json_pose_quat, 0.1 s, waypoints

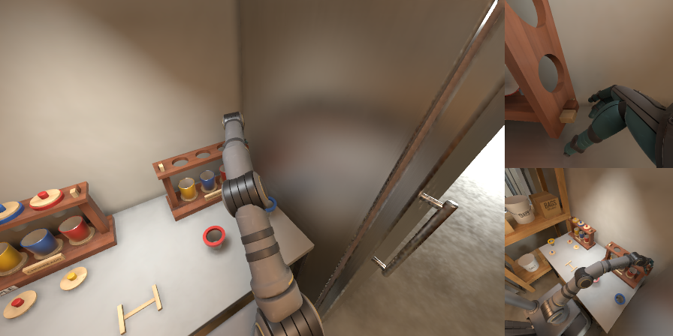R 687 -261 282, 14 -58 -80, 99 1 16, 64, tips 12 -7 104, 17 86 105, 4 53 98. Base. Camera 12 112 710, 66 -42 -62, -54 -84 0
{"arm": {"position": [0.687, -0.261, 0.282], "rotation": [0.269, 0.684, 0.659, -0.160], "gripper": 0.064, "thumb": [0.012, -0.007, 0.104], "index": [0.017, 0.086, 0.105], "middle": [0.004, 0.053, 0.098]}, "base": [0.000, 0.000, 0.000]}

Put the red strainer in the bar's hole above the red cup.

{"arm": {"position": [0.687, -0.262, 0.282], "rotation": [0.267, 0.684, 0.659, -0.159], "gripper": 0.081, "thumb": [0.012, -0.010, 0.103], "index": [0.020, 0.089, 0.104], "middle": [0.005, 0.083, 0.106]}, "base": [0.000, -0.001, 0.000]}
